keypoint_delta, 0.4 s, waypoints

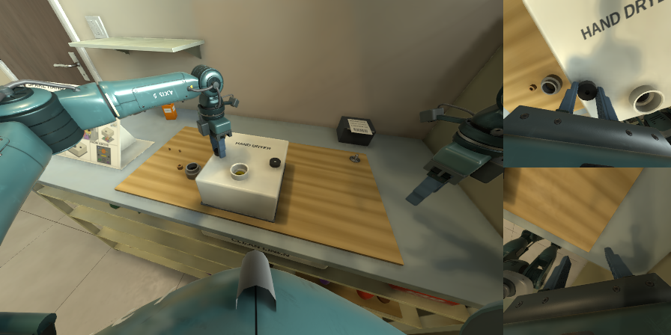R 365 278 224, 0 100 0, 89 0 46, 64. L -106 330 435, 0 100 0, 61 0 -79, 33. Base. Head 1 43. Camera 485, 0 68 73, 100 0 0

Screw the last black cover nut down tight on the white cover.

R500500500 L500501500460500497541499506 B500500500
